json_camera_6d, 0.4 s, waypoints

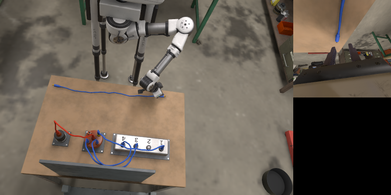R 88 -39 1381, 39 16 91, -43 -84 33, 40. Base. Camera 1256, 16 -44 -88
{"arm": {"position": [0.088, -0.039, 1.381], "rotation": [-0.817, 0.518, 0.253, -0.428, -0.839, 0.334], "gripper": 0.040}, "base": [0.000, 0.000, 0.000]}

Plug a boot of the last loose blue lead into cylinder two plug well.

{"arm": {"position": [0.096, -0.033, 1.386], "rotation": [-0.814, 0.524, 0.253, -0.435, -0.837, 0.333], "gripper": 0.040}, "base": [0.000, 0.000, 0.000]}
